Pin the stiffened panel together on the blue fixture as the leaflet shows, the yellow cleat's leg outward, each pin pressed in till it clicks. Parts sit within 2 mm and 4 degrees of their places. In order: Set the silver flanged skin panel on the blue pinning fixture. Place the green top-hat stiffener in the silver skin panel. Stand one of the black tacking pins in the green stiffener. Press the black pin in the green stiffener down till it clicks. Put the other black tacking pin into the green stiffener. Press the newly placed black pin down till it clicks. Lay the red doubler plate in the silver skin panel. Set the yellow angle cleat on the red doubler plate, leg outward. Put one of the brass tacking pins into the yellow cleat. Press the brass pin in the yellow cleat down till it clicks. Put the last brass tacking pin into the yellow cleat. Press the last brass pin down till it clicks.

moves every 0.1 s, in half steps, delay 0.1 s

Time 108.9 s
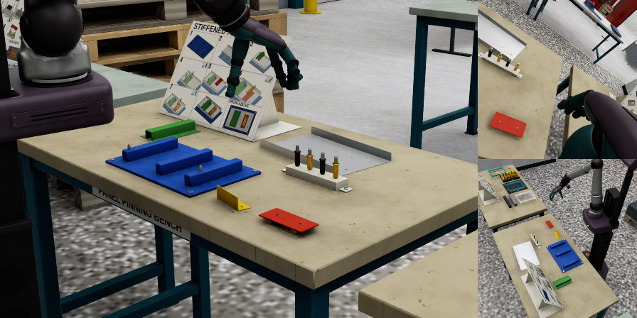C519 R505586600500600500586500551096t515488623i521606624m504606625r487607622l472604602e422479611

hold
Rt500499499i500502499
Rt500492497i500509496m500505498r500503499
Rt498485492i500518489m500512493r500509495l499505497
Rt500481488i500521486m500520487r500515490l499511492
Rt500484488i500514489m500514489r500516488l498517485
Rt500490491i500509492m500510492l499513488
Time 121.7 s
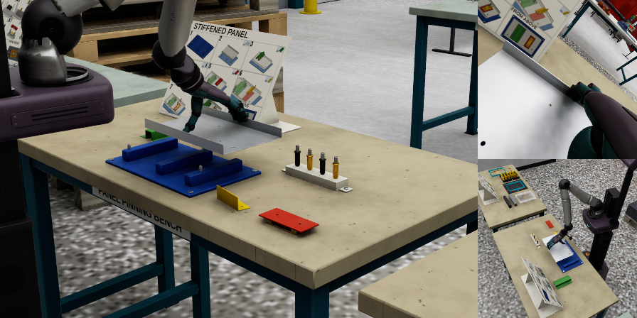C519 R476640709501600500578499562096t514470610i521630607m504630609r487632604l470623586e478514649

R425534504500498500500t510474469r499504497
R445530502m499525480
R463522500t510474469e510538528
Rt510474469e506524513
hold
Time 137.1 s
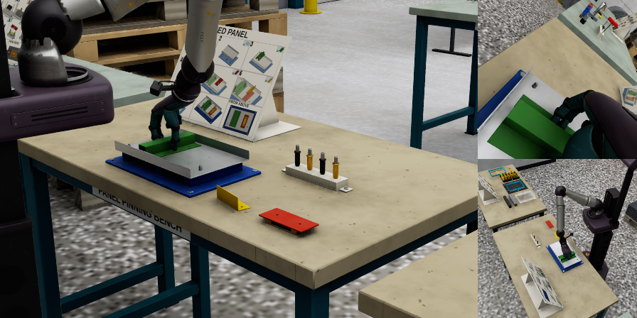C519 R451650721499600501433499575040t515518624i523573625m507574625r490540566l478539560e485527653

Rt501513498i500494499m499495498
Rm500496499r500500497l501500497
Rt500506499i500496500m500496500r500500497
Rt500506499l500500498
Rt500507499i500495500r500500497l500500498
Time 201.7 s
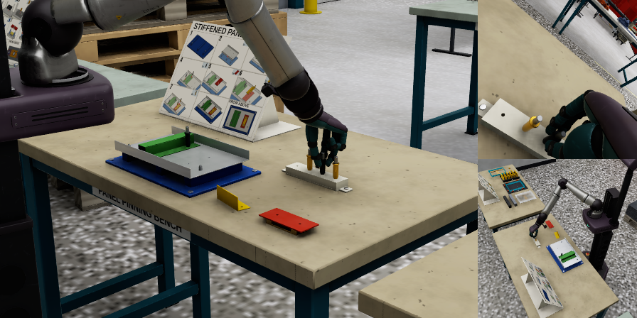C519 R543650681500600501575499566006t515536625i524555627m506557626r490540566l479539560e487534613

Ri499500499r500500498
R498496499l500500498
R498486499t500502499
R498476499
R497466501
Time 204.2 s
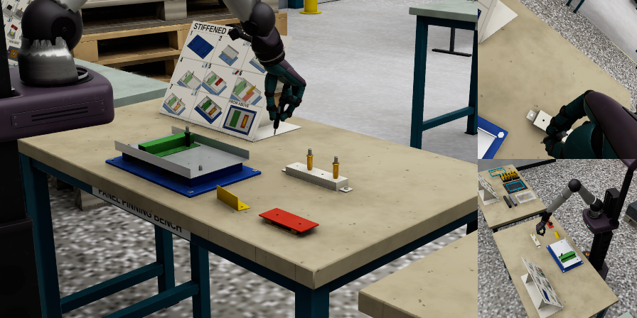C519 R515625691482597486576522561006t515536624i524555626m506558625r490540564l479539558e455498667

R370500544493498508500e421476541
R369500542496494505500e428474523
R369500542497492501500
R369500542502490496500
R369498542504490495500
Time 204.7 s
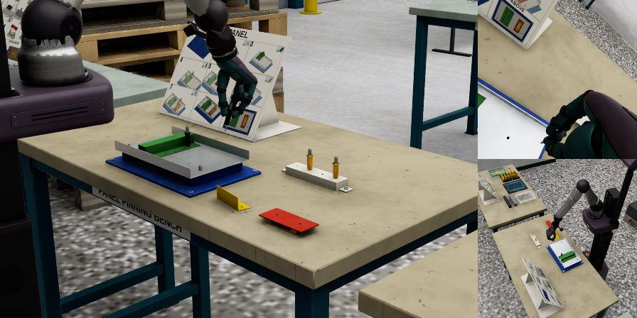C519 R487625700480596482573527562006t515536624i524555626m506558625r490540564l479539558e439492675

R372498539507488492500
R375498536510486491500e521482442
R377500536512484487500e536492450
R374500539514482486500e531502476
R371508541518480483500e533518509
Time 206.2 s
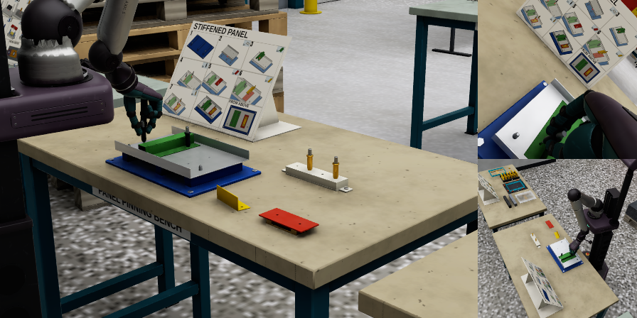C519 R436640718502600502558497582006t515536624i524555626m506558625r490540564l479539558e453508684

R501500498
R502502496
R502506496
R502506496
R501506498
R499506497
R499506497
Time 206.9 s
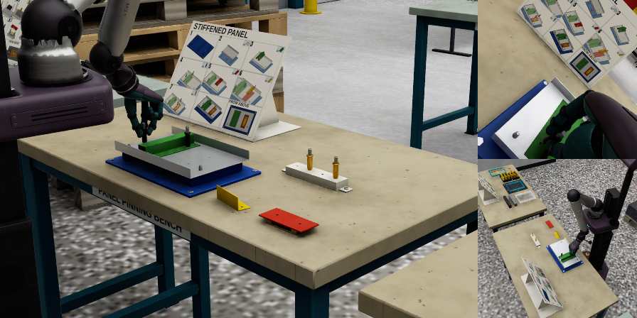C519 R437642718502600502558497582006t515536624i524555626m506558625r490540564l479539558e454509684

R499508497
R499508497
R499510497501498498500
hold
hold
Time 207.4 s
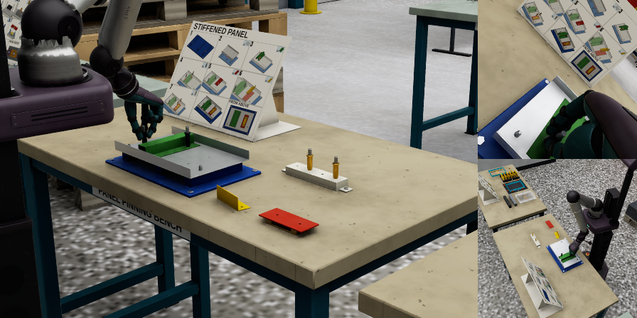C519 R437644718502600501558497582006t515536624i524555626m506558625r490540564l479539558e455511686

R499500497500500500500
hold
hold
R499502497t500504499i500497499m500498500
R499506497t501505499
R499506497t500502500i500499500m500499500
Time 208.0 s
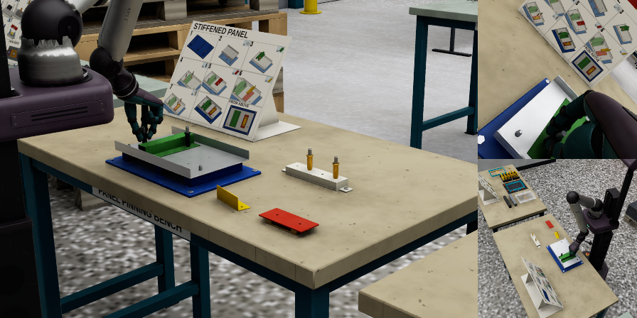C519 R437644718503600502557497582005t515536624i524555626m506558625r490540564l479539558e455512686

Rt500498500i499502500m500501500
Rt500496500i500504500m500504500
Rt500494500i500506500m500506500
Rt500495500i500509500m500506500r500500501l500500501
Ri500506500m500502500
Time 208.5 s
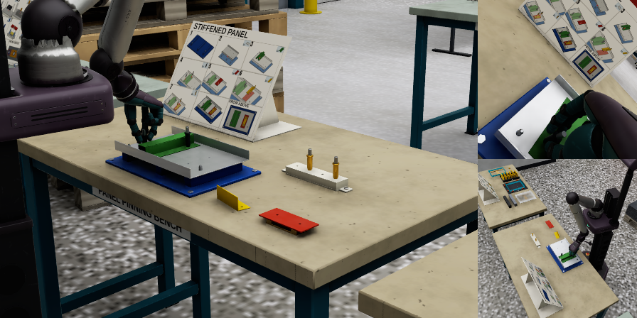C519 R437645718503600501557497582012t515533624i524559626m506562625r490540564l479539558e455513687

Rr500500502l500500502
R501496498
R501482498i500499500
R500466496
R500450489499500502500
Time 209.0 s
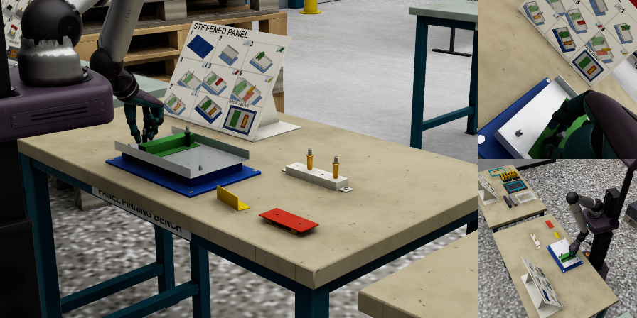C519 R437644718503600502557497582019t515530624i524564626m506564625r490540566l478539560e455512687

R499444482498500504500
R499462476
R498488473498500504500
R500508478
R503516488
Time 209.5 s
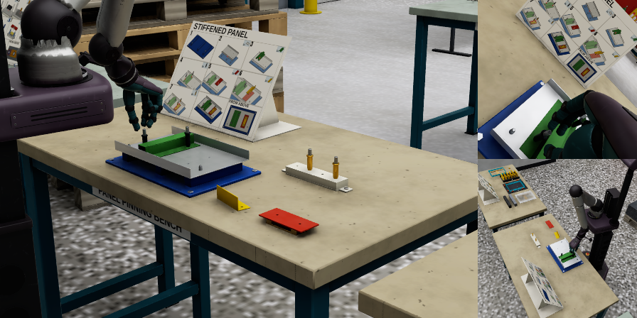C519 R437636715501600501557499582019t515530624i524564626m506564625r490540566l478539560e451503679

R500516494
R500516496
R499518497i500503501
R499518497i500505501
R498518495
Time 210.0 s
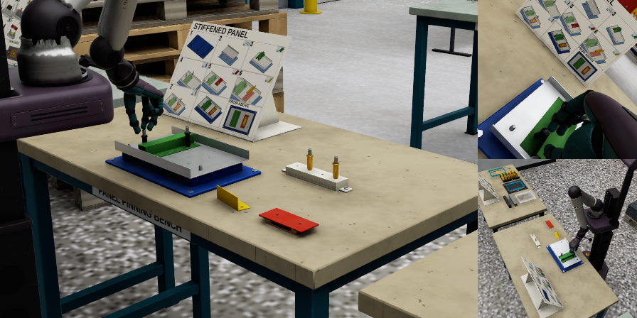C519 R437638714501600502557498582017t515530624i523560624m506564625r490540566l478539560e453505680

Ri501508502
R499516493
Ri502509503
Ri502510504
Ri502511504
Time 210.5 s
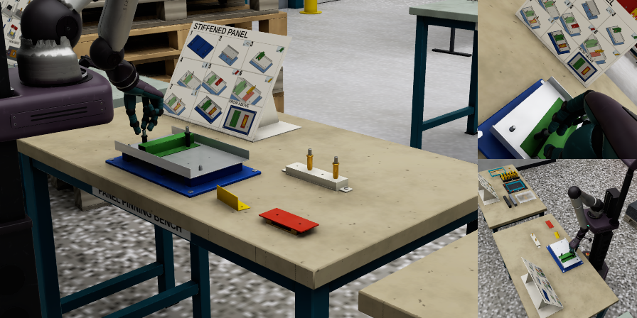C519 R437638714501600502557498582017t515530624i523560623m506564625r490540566l478539560e454505680

R499506493i502511504
R499492493494502504500i501511503
R510470487489502506500
R526444474483504510500
R546432450477504514500i499497499
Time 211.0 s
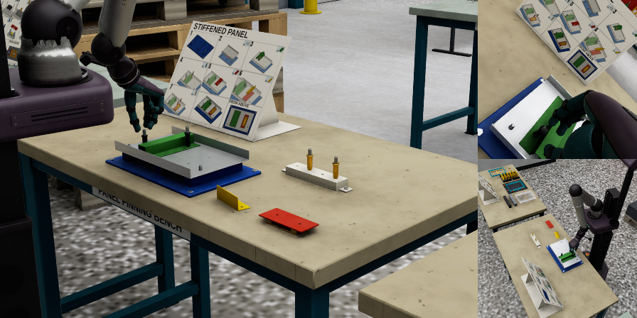C519 R438635713499600498558502581023t515530624i525571627m506564625r490540566l478539560e452502678

R565442425475506520500i499493499
R581464412474506522500t500499500i499494499m500502500
R590482405474506522500
R592492401475506520500t500496500i500502499m500504500
R593498398477506519500
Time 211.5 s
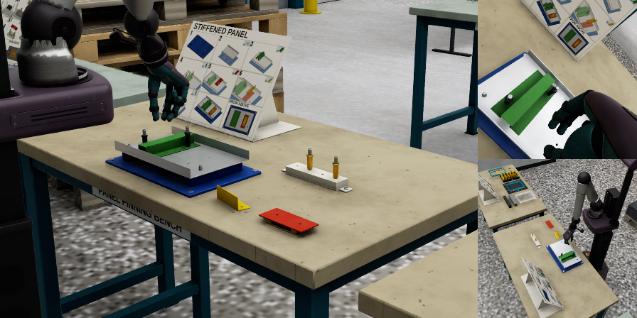C519 R451626699486597482559523577021t515529624i523565626m506565625r490540566l478539560e440486659

R592500395481506516500t500495500i500505500m500504500
R592500395484506513500m500503500
R592500395487506510500t500495500i500505500m500505500e531508482
R590502394491506507500e538512475
R589502394495506502500t500495500i500505500m500505500e544512460
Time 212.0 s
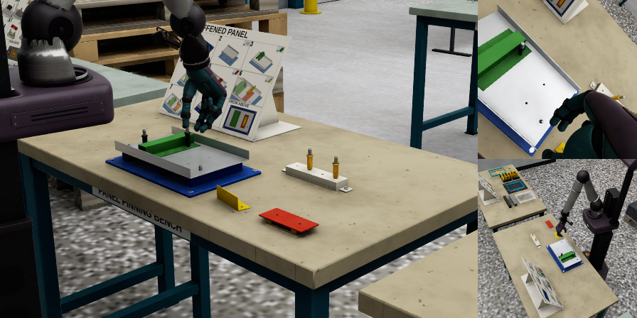C519 R473626675473591469559541570035t515522624i524572625m506572625r490540566l478539560e443485654

R589500394498506499500i500503500m500503500e546512445
R589500394503506497500t500495500i500505500m500504500e546512430
R589500394507506492500i500503500m500503500
R589500394511506489500t500495500i500505500m500505500
R587502393514506486500i500503500
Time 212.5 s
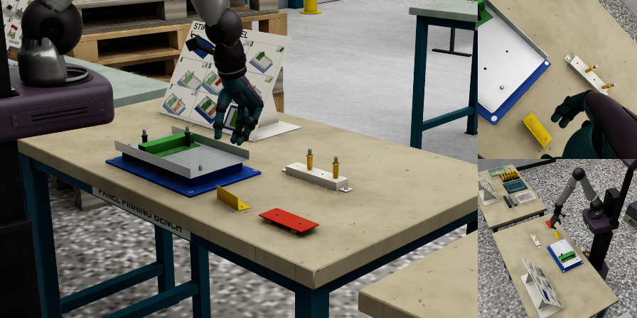C519 R492626652473592472563539568047t515516624i524578625m506578625r490540566l478539560e453488642

R586510395516506483500t500495500i500505500m500505500
R583526396519508480500
R577546402522508477500t500495500i500505500m500505500
R569568409523506475500m500503500
R558582422524506473500t500496500i500504500m500504500
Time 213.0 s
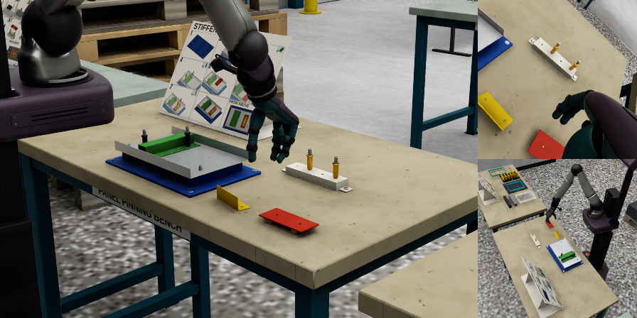C519 R511632631484598485570522568060t515509624i524585625m506585626r490540566l478539560e460496613

R545588438523506475500i500502500m500502500
R531578454520506478500
R520560472516506483500
R512540486510504487500
R504520495
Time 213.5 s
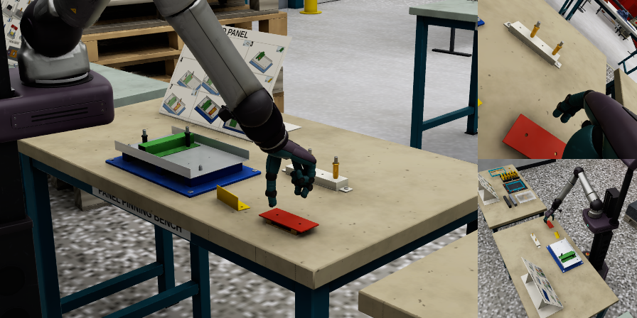C519 R520648620499600500574501567066t515506624i524587625m506587625r490540566l478539560e459522576

hold
hold
R497500501
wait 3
R497500503
R496500505
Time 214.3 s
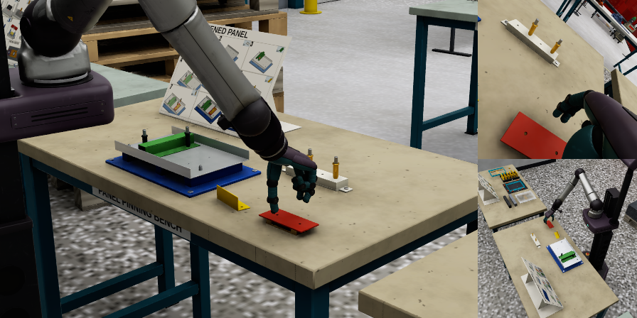C519 R520650620501600502574498567066t515506624i524587625m506587625r490540566l478539560e457528570

hold
hold
hold
R497508501
R497518501
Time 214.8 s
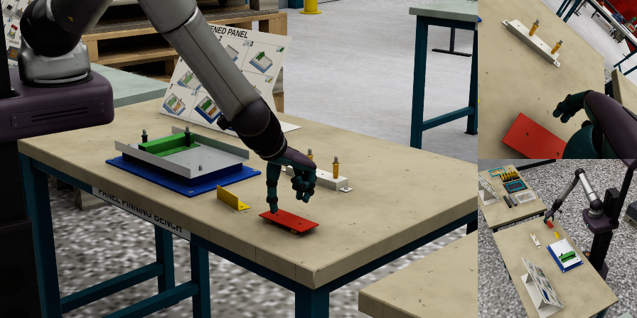C519 R520650620501600502574498567066t515506624i524587625m506587625r490540566l478539560e457528570

R498532499
R498538499
R498536499
R497530501
R497518501
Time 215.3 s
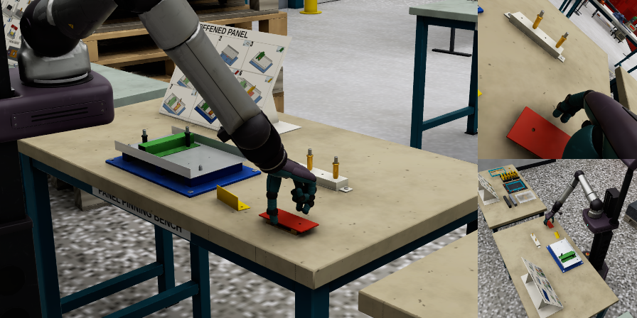C519 R520657620501600502574498567066t515506624i524587625m506587625r490540566l478539560e458535568

hold
hold
Rt500506500i500494500m500494500
Rt500512500i500488500m500488500
Rt500512500i500488500m500488500
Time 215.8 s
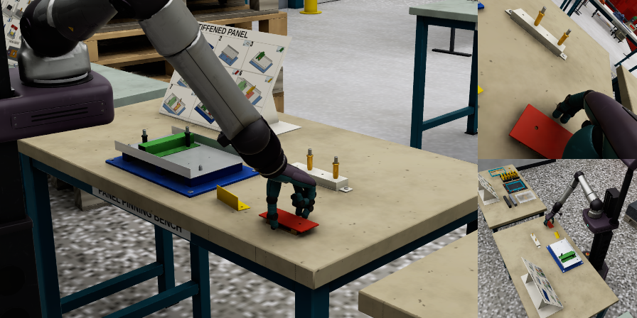C519 R520659620501600502574498567059t515509625i524583626m506584626r490540566l478539560e458538567

Rt500510500i500495500m500495500
Rt500501500i500499500m500499500
Rt501506499i500498499m500498498r500500498l501500498
Rm500497499r500500497
R497496501t501508499i499496500m500495499r500500497l501501497
R497492501i499495500r500500497
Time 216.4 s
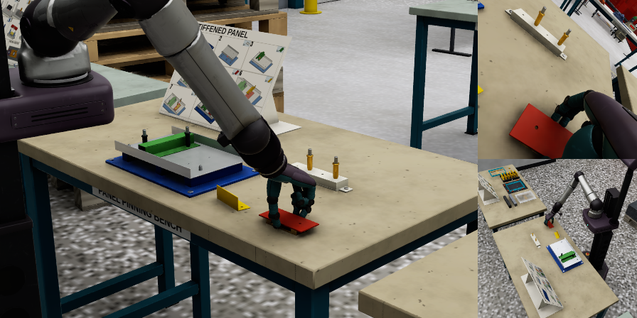C519 R520659620501600502574498567049t515514624i524578625m506578625r490540564l479539558e458537567

R499484502r500500497l500500498
R499476502r500500497l500500498
R497468501
R497462501m500496499r500501498l500501498
R497464501
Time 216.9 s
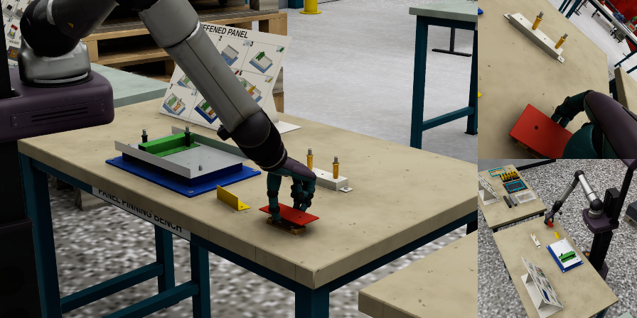C519 R520655620501600502574498567048t515514624i523577626m506577625r490540560l479540555e458534568

R497470501
R497482501t500507499r499501498l500501499
hold
hold
hold
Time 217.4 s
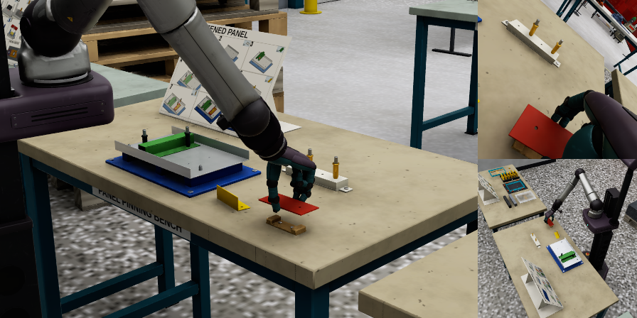C519 R520650620501600502574498567048t515514624i523577626m507577625r490542557l478541553e457528570

R497482503497508503500
R495466507495516507500
R489448521491524511500
R480442537490532515500
R469446554489536517500
R463458565489540517500e518422598
